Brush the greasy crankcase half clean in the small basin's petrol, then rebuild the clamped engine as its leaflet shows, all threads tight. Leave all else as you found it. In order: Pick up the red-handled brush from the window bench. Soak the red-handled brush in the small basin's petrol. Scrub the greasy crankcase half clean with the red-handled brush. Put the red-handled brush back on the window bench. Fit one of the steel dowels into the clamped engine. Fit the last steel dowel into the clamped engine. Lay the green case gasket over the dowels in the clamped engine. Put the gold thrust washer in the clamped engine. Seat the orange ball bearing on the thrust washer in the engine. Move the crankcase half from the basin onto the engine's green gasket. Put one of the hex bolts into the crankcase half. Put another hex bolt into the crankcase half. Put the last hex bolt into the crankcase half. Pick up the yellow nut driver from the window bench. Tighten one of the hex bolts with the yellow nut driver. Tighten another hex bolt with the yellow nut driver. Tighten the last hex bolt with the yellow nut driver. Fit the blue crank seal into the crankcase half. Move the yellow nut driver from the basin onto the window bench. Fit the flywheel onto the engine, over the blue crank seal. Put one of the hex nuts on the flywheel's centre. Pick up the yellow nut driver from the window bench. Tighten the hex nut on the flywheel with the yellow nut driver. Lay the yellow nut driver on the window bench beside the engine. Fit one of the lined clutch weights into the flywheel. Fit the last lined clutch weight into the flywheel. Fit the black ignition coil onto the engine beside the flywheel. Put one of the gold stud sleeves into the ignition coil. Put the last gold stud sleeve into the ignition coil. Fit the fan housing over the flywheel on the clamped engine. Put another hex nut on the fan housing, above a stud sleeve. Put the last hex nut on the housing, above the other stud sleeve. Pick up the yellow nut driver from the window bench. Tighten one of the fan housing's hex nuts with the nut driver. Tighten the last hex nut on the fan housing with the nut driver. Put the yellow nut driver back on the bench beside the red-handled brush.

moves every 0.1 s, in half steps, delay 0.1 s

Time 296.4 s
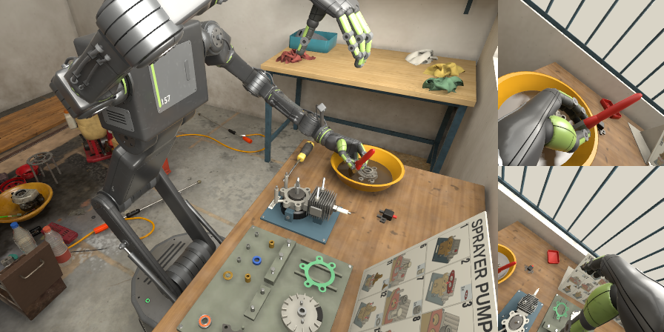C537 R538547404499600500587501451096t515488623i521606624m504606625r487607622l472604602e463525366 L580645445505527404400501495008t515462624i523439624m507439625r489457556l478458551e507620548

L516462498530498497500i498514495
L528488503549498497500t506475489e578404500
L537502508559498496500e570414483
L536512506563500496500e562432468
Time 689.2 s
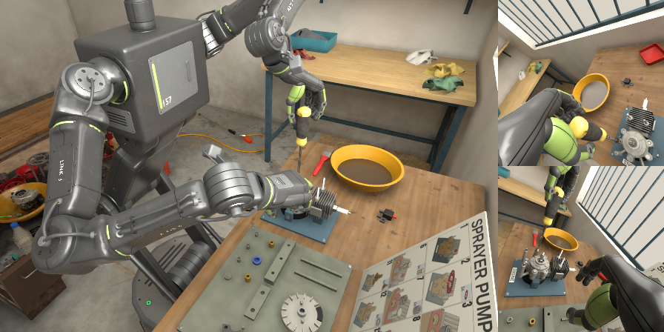C537 R519614372516594531583470547046t515516624i523577625m506577625r490540566l479539559e424605339 L534592424500600500412500453047t515484624i521423625m504422626r488422622l472420609e531524484

L498498504500412498500e467486450
L498496504500430500500
L500496502500456500500
L502500504500482500500
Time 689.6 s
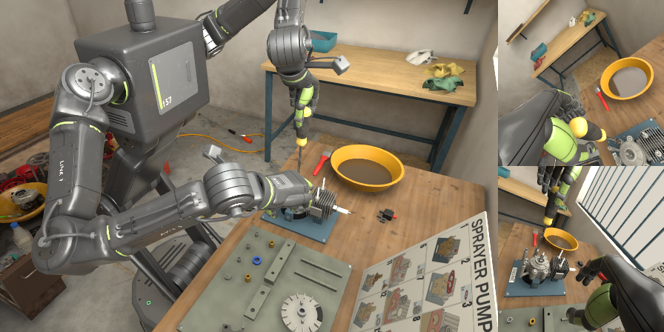C537 R519614372516594531583470547046t515516624i523577625m506577625r490540566l479539559e424605339 L533592424500600500459500409047t515484624i521423625m504422626r488422622l472420609e525521473

L500500504
hold
hold
hold
